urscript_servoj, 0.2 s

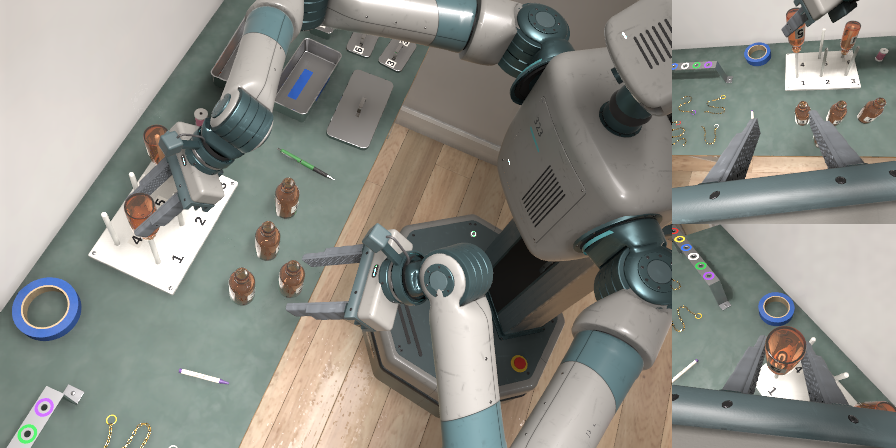R joints 93 23 -79 91 -123 80 -120, 804 -57 221, 66 9 -74, 14 -99 0, 47. L joints 86 43 -53 131 -105 93 53, 577 133 287, 59 -34 -73, -49 -87 1, 70. Torso joints 580. Camera 713 433 1173, -21 -39 -90, -97 23 12
servoj([1.6274, 0.3956, -1.3809, 1.5816, -2.1538, 1.4032, -2.0974]) # right
rq_move(161) # right
servoj([1.5069, 0.7525, -0.9233, 2.2831, -1.8350, 1.6292, 0.9183]) # left
rq_move(115) # left
set_torso([0.580])

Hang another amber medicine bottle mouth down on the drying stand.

servoj([1.5956, 0.4032, -1.3952, 1.5980, -2.1874, 1.3793, -2.0773]) # right
rq_move(185) # right
